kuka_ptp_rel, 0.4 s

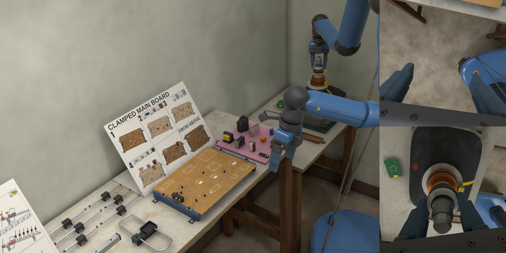R joints 73 13 83 0 -97 -153, 207 -635 279, 0 0 -100, -99 17 0, 48. L joints 17 -14 129 0 -103 135, 362 304 365, 19 5 -98, -46 -88 -14, 94. Torso joints 801. Base. Camera 321 1402 1174, 25 -82 -51, -97 -21 -12

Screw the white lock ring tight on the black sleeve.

R: PTP_REL {A1 -0.04, A2 0.22, A3 -1.00, A4 -0.10, A5 0.61, A6 43.01}
R: GRIP(39.7)
L: PTP_REL {A1 -0.15, A2 0.03, A3 0.04, A4 -0.07, A5 -0.07, A6 0.12}
